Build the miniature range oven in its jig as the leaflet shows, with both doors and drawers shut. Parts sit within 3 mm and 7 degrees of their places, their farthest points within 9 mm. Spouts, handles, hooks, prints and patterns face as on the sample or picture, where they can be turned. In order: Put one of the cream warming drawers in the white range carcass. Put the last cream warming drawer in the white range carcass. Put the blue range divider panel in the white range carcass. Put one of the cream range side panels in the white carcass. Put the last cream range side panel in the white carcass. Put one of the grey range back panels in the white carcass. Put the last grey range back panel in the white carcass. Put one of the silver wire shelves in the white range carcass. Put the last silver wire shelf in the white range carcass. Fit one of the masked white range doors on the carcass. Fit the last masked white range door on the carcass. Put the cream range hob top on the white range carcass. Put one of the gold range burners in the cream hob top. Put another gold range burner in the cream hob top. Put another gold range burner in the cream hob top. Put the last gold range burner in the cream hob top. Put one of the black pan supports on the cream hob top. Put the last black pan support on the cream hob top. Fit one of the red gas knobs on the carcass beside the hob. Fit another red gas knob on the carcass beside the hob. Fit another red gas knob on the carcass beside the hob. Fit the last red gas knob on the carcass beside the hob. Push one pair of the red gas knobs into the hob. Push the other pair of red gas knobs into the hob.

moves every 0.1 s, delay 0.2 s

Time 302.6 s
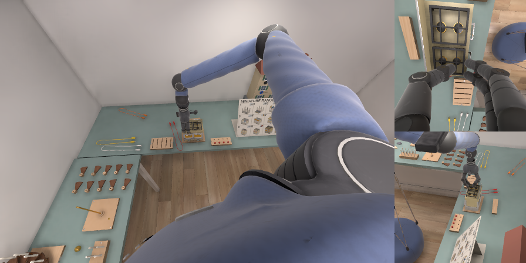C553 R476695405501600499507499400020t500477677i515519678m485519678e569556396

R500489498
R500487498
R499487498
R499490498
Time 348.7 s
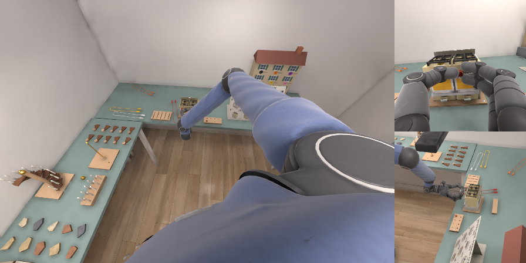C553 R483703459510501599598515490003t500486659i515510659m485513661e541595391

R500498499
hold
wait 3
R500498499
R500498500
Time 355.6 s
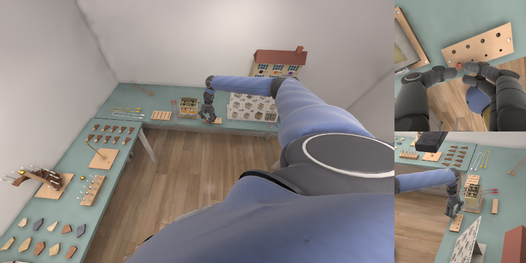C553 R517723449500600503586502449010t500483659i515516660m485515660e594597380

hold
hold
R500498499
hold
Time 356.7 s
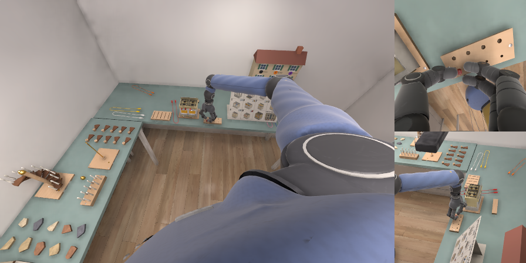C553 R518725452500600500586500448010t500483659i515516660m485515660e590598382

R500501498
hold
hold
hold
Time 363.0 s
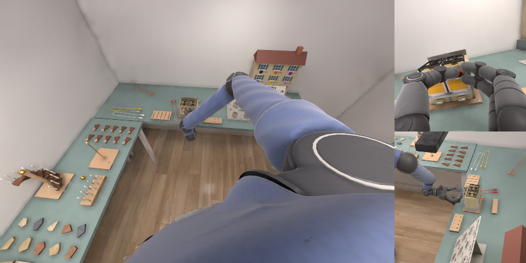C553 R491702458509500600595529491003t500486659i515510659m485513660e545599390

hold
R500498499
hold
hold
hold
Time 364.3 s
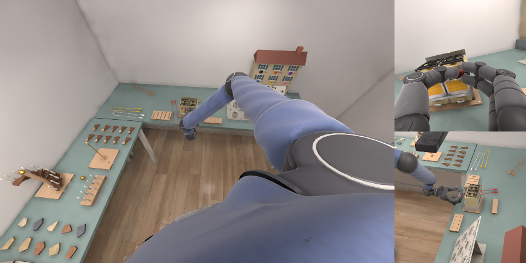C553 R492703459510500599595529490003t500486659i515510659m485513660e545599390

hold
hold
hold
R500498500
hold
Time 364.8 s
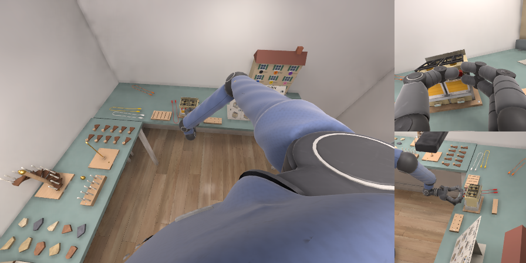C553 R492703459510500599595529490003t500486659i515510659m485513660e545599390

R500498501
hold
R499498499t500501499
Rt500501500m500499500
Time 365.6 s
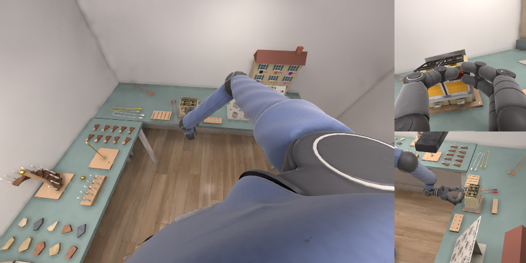C553 R492703460510500599595529490004t500486659i515510659m485514660e544598390

Ri500503501
Ri500502501
R500498497
R500498494
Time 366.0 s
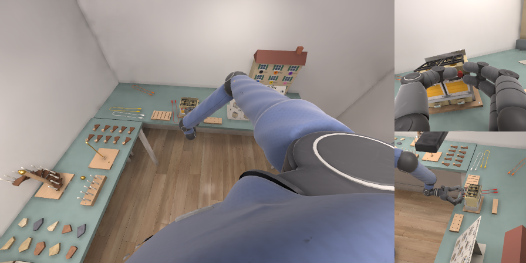C553 R492703460510500599595529490011t500482659i515515660m485516661e544598390

R499498491i500501500
R499498491
R499498493
hold
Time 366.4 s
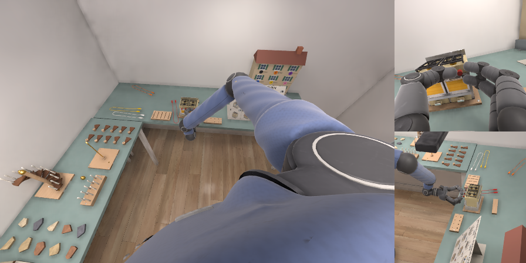C553 R491703458510500599595529490012t500482659i515516660m485516661e546599390

R499499497
hold
hold
hold
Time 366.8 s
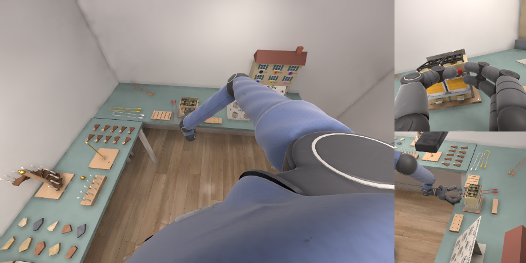C553 R491703457510500599595529490012t500482659i515516660m485516661e547600389

R499495492
R498492487t500496500i500504500m500504500
R499489486499500500500t500488501i500513500m500512500
R499487488498500501500t500482501i500520503m500520503
R499486491497500503500t500482509i500525517m500525516
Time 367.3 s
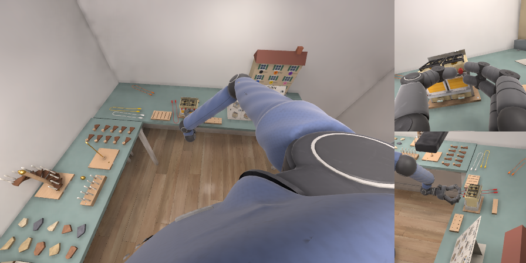C553 R491701454510500599595529490016t500480659i515518660m485518661e552601389

R499485495496501505500t500477516i500525517m500526516
R498484498493501507500t500472514i500526511m500526511
R498485500491501510500t500470508i500522503m500525504
R498485502489501512500t500478502i500522501m500521501
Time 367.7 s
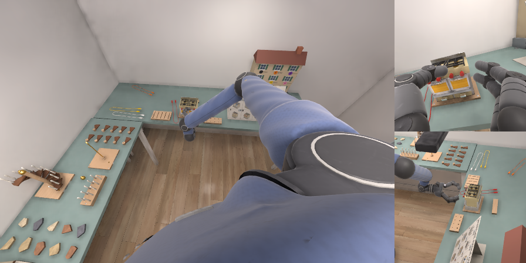C553 R490696451511506599594533488064t500458669i515545675m485545674e557598390

R499487504487502512500t500486500
R499488505487503512500
R499490505487504512500
R499491505486505512500m500501500
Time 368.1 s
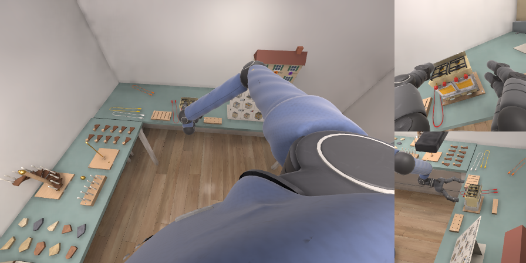C553 R490691453510523597587545480122t500427677i515572678m485572678e561585393

R499491505486505511500e503460506
R499491505487505511500e509466504
R498492506487506511500e514475502
R499493506486506511500e519481499
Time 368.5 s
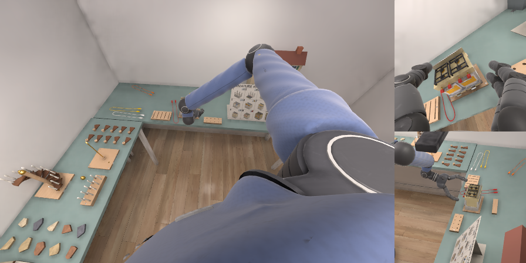C553 R490689455510543590576555465127t500425677i515574678m485574678e563570396

R499494507486506511500e520485498
R498494507486507511500
R499494507486508510500
R499494507487508509500
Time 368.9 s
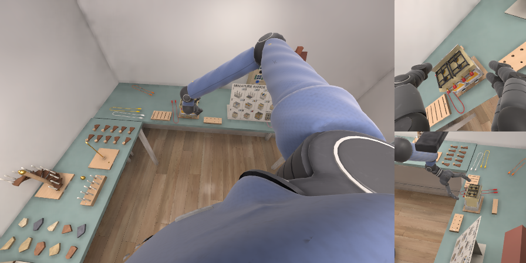C553 R489687459509564577560558445127t500424677i515574678m485574678e572561395

R499495508487508509500
R499496508487508508500
R500496508486509508500
R500496508486510508500
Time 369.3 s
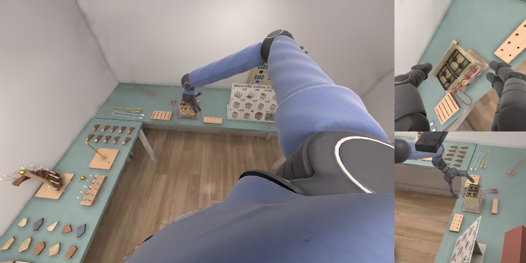C553 R489686462507579561544553427127t500424677i515574678m485574678e576560394

R500496508487510507500
R499497508487510506500
R499498508487510506500
R499498508487510506500e486501503
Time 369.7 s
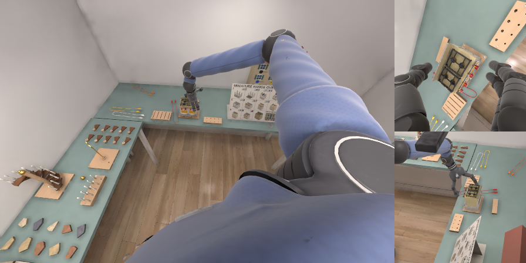C553 R489685466506590543527540413127t500424677i515574678m485574678e576560394

R499498508486511505500e483503503
R499497508486511504500
R500500508487511503500
R499500508488511503500
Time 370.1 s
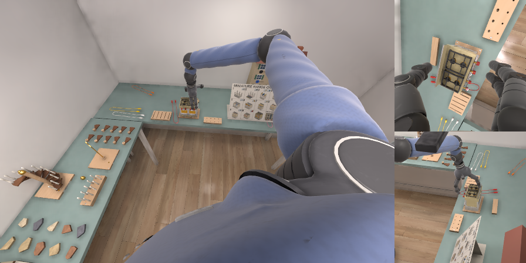C553 R488685470503597523509522403127t500424677i515574678m485574678e570560395

R500501507488510502500
R499502505491507502500
R499505503494505501500
R500509501497503500500
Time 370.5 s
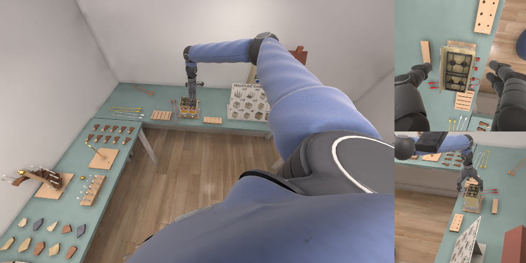C553 R488686473500600504493504400127t500424677i515574678m485574678e560564397

R500511499
R500511498
R500510498
R500507498
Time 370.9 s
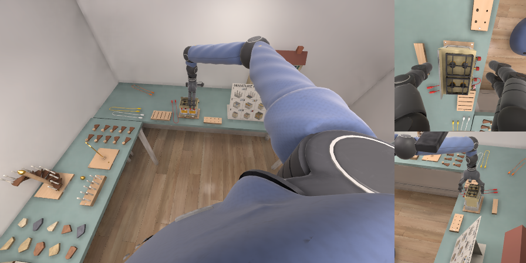C553 R488691474500600499490499401127t500424677i515574678m485574678e556567397

R500504499
R500501499
hold
hold
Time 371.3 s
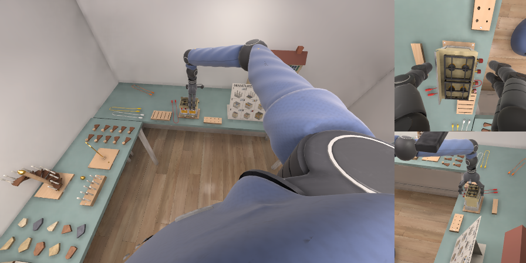C553 R488694474500600499490499401127t500424677i515574678m485574678e555569396

R499498498
hold
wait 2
R500501498
R500505498
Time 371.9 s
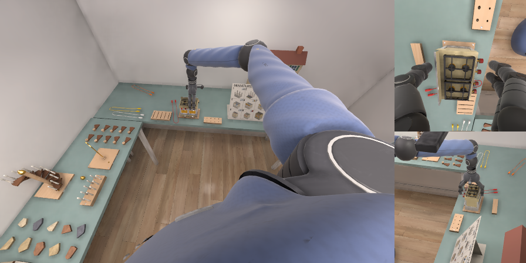C553 R488695474500600500490500401127t500424677i515574678m485574678e555569396

R499510498
R498512498
R499510498
R499506498500501501500
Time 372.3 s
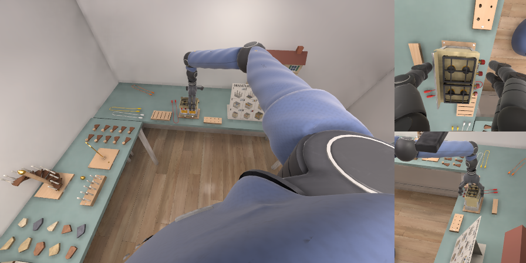C553 R488699474500600500490500401127t500424677i515574678m485574678e553572396

R499502498
Rt500505500i500497500m500496500
R500498499i500496500m500495500
Rt500505500i500496500m500495500
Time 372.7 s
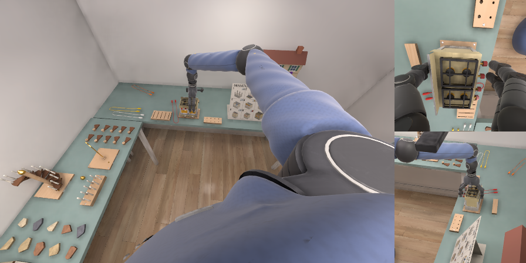C553 R488701474499600499489499401125t500425677i515573678m485573678e553573396

R499498500i500496500m500496500
Ri500496500m500495500
R500498500t500502500i500496500m500499500
Rt500506500i500501500
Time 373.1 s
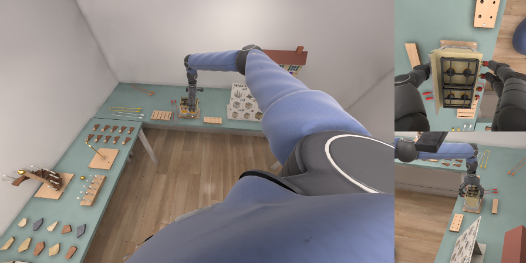C553 R488701474499600499489499401117t500430677i515569678m485569678e553573396

R501498501t500510500
Rt500501500i500496500m500496500
Rt500508501i500485501m500485501
Rt500519500i500475501m500475501
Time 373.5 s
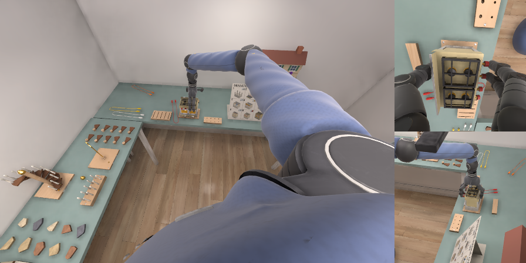C553 R488702475499600499489499401114t500435677i515571678m485571678e552573396

Rt500530499i500471501m500471501
Rt500531498i500475500m500476500
Rt500532497i500473499m500479499
Rt500524498i500483499m500483499
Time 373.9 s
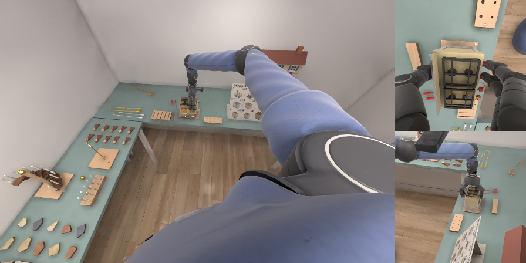C553 R488701475499600499489499401101t500437677i515561679m485561679e552573396

Rt500508500i500494500m500494500
R500498497t500499500i500501500m500501500
Rt500497500i500502500m500502500
Rt500496500i500503500m500503500
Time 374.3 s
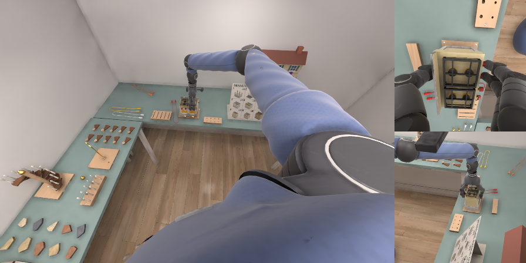C553 R488701475499600500489500401103t500436677i515562679m485562678e553573396

Rt500495501i500504500m500504500
Rt500490500i500510500m500510500
R499498497t500493500
R499498496
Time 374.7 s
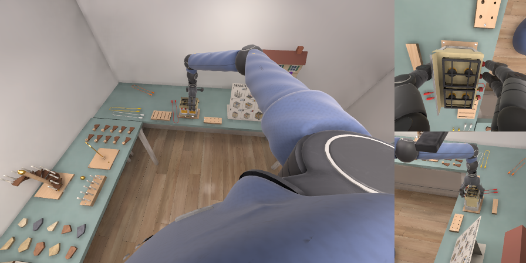C553 R488701475499600500489499401112t500431677i515565679m485565679e553573396

Ri500503499m500503499
R500498497
hold
Rt500499499
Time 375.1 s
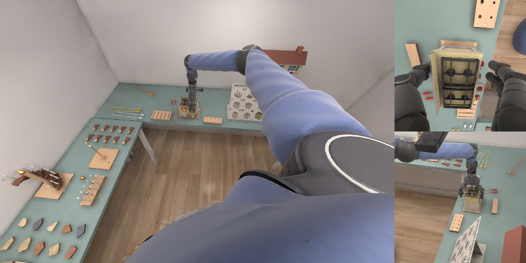C553 R488701474499600499489499401125t500426677i515573678m485573678e553573396

R499498498
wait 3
R495498498
R489498499
R484498500
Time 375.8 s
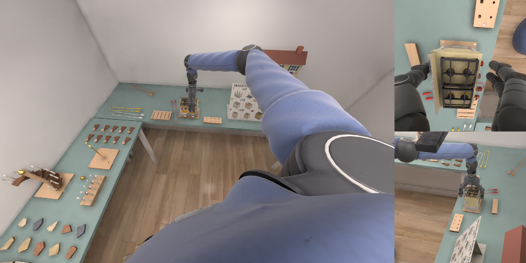C553 R487701474499600499489499401127t500425676i515574678m485574678e552573396

R482498500501499499500
R480498499
R481497500
R481497500
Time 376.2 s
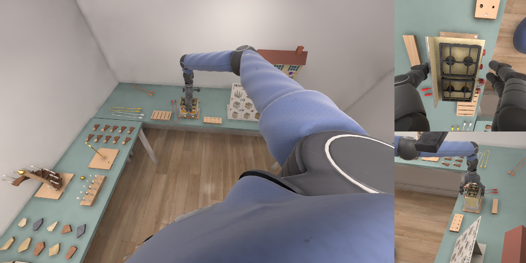C553 R480701475499600500490500401127t500425676i515574678m485574678e545574396

R481498500
R484498499
R488498499
R493498499
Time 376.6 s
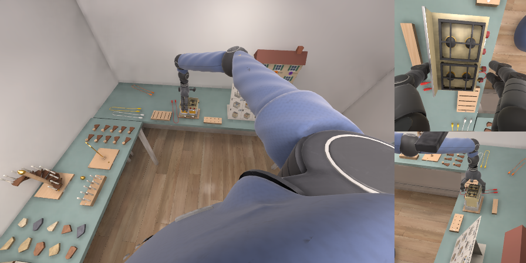C553 R472701475499600500490500401127t500425676i515574678m485574678e538575396

Rt500505500i500495500m500495500
Rt500505501i500496501m500496501
R501498499t500513502i500490502m500490502
Rt500503500i500496500m500495500
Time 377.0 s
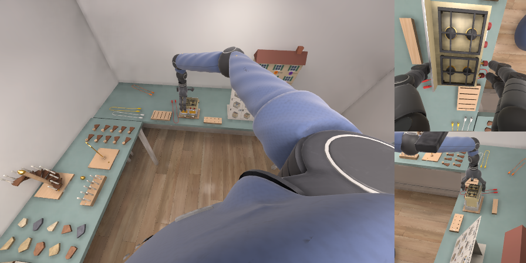C553 R470701476500600500490500401120t500428676i515571678m485571678e534575396

R500498499t500498499i500502499m500501499
R500498500t500502500i500496500m500495500
R500498500t500514501i500488501m500488501
R500498500t500524501i500479502m500479502
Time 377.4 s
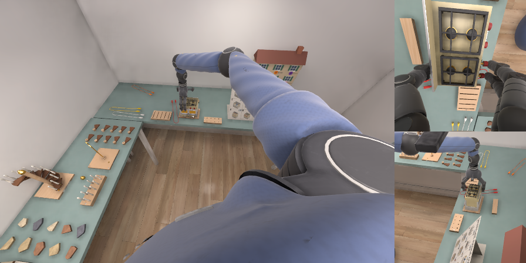C553 R470701476500600500490500401117t500431677i515570678m485570678e534575396

Rt500528500i500475501m500475501
Rt500529499i500473500m500471500
Rt500530497i500478499m500471499
Rt500531496i500479498m500472499
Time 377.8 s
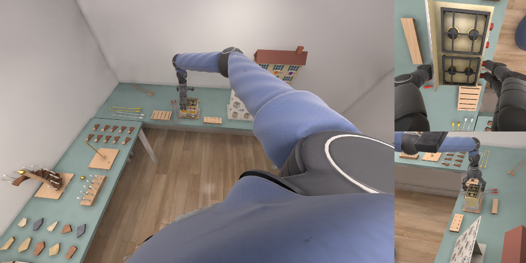C553 R470701477499600500490500401103t500437678i515561679m485565678e533575396

Rt500532496i500477498m500477499
hold
Rt500524499i500482500m500483500
Rt500508500i500494500m500494500
R500498497t500499500i500501500m500501500
Rt500498500i500502500m500502500
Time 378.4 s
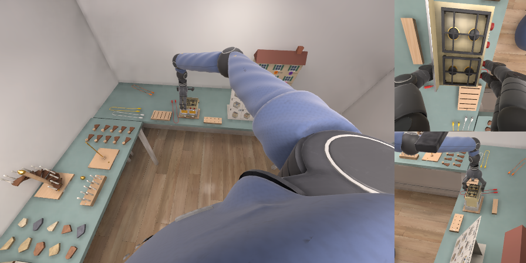C553 R470701477499600500490500401101t500438677i515561679m485561678e533575396

Rt500497500i500503500m500503500
Rt500497500i500504500m500504500
Rt500494500i500506500m500506500
hold
hold
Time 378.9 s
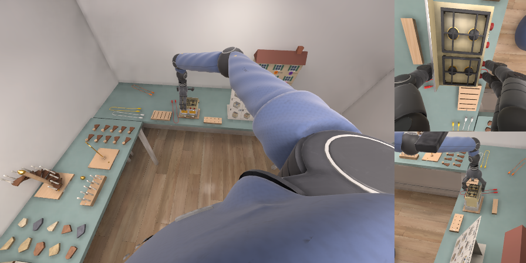C553 R470701477499600500490500401110t500433677i515565679m485565678e534575396

Ri500501499
Ri500501499
hold
hold
hold
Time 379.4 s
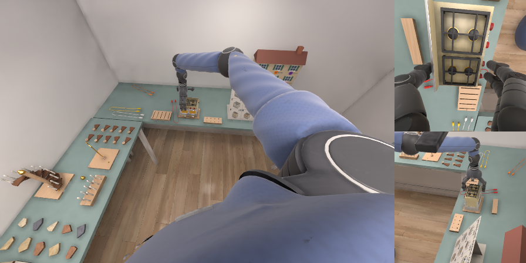C553 R470701477499600500490500401118t500429677i515570678m485569678e533575396

hold
hold
R501498497
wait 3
R499493498
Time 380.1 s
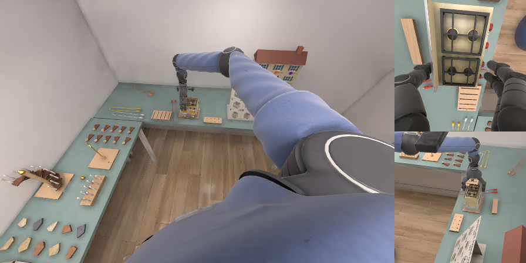C553 R470701476499600500490500401118t500429677i515570678m485569678e534575396

R499486498
R500477498
R501472498e500485501
R502470497
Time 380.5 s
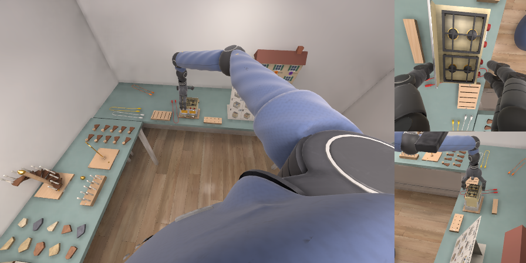C553 R470696476499600500490500401118t500429677i515570678m485569678e536572396

R505470496
R518477492
R531482489
R541485486
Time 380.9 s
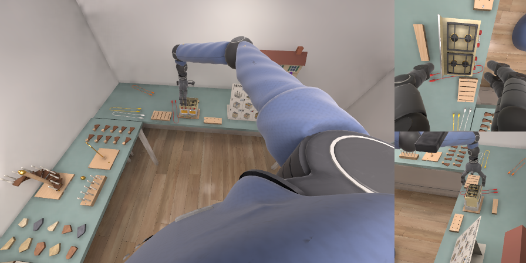C553 R474685475500600501490501400118t500429677i515570678m485569678e545565397

R543486484e543484498
R539488485e536483497
R534489487e531491496
R526491489e523495496
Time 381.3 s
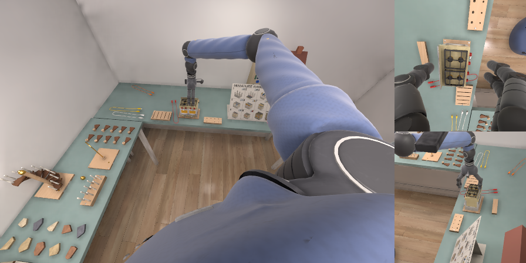C553 R489680470500600501490501401118t500429677i515570678m485569678e561559397

R521494491
R516495494
R512496495
R507495496
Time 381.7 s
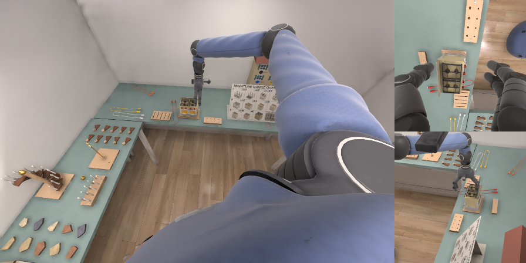C553 R501678466499600500490500401118t500429677i515570678m485569678e576555394

R505496497
hold
R501498498
hold
